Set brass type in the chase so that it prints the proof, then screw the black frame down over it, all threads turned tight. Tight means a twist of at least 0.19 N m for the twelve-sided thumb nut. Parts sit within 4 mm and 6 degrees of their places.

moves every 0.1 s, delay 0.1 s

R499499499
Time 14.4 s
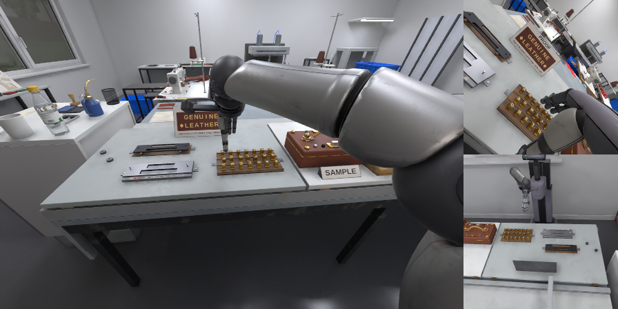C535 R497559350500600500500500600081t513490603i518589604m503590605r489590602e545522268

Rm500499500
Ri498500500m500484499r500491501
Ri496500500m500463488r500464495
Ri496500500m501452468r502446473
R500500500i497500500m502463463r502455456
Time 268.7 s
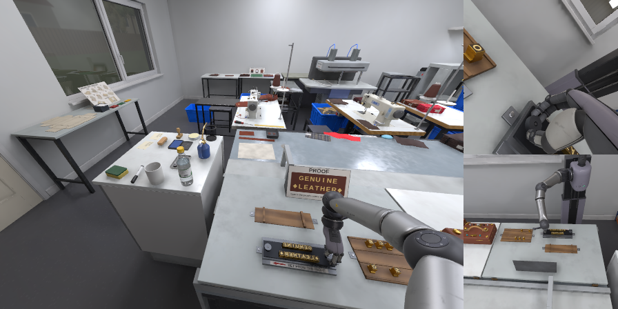C535 R589661318500600500481500402017t510525603i520553604m505555605r491536547e590578279

R498499499500510500500t512526488
R498498499500510500500
R498498499500510500500
R498498499500509500500
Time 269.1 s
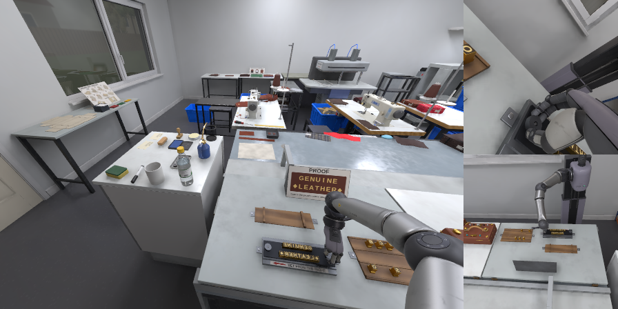C535 R589661318500600500471500404017t511525603i520553604m505555605r491536547e590579279

R498499498500512500500
R498499498501517500500
R498498499501520500500
R498498499500517500500t511526489i497489496
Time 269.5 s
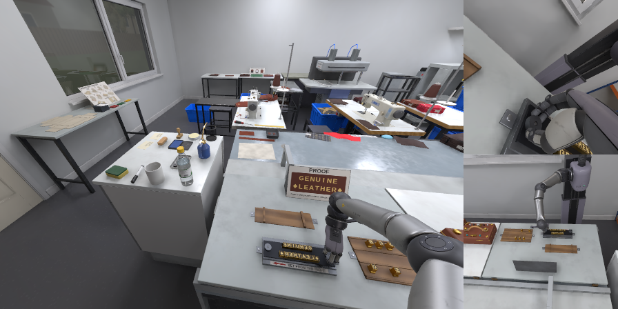C535 R589661318500600500456500410017t512525603i520553604m505555605r491536547e592579278

R498498499500514500500
R497498499500511500500
R498498499501510500500
R498498499501510500500
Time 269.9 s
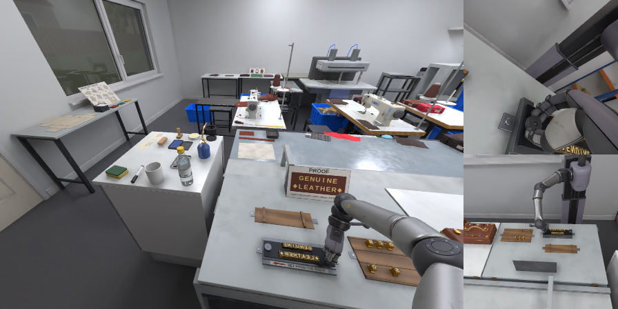C535 R589661318500600500444500417017t512525604i520553604m505555605r491536547e593580276

R498499499500513500500
R497499499500518500500
R497499499500520500500
R498498500500517500500
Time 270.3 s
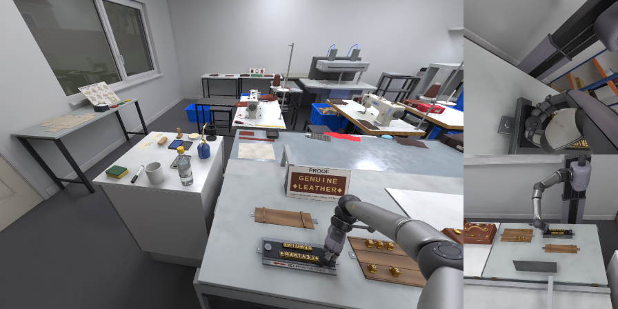C535 R589661318500600500432500427017t513525604i520553604m505555605r491536547e594580274

R498498500500513500500
R497498500500511500500
R497498500501510500500
R497499500501510500500
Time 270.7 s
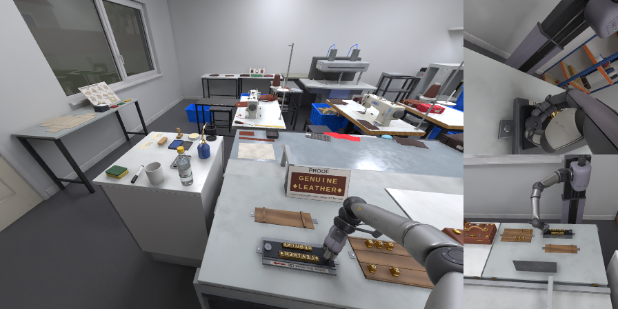C535 R589661318500600499423500437017t513525604i520553604m505555605r491536547e596580273

R497498500501510500500
R498498500500510500500
R498498500500510500500t511527488
R498499500500510500500
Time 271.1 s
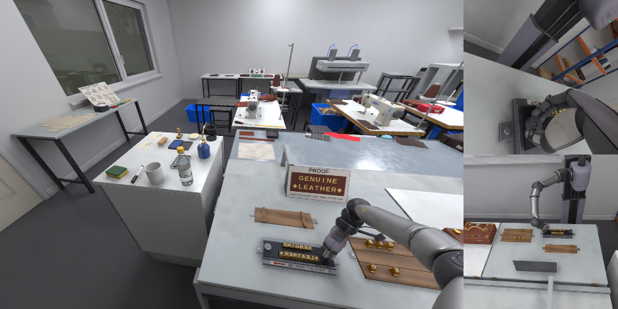C535 R589661318500600499417500445017t512525604i520553604m505555605r491536547e597580271

R497499500501509500500
R499499499500499500500
hold
hold
